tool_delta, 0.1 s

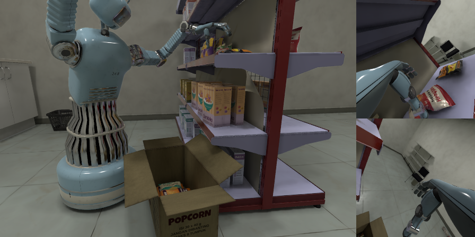R -54 -368 744, 0 100 0, 73 0 -68, 108, tips 16 23 126, 25 155 127, 7 155 127, -11 156 122, -28 156 103. L 231 -172 1171, 34 91 -24, -74 42 52, 108, tips 16 -22 126, 25 -155 127, 7 -156 127, -11 -156 122, -28 -156 103. Camera 731, 0 24 97, 100 2 0

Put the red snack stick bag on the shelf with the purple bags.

R500501501500500500500 L528530473503501501500t501500500i500500499m500500500r500500500l500500501
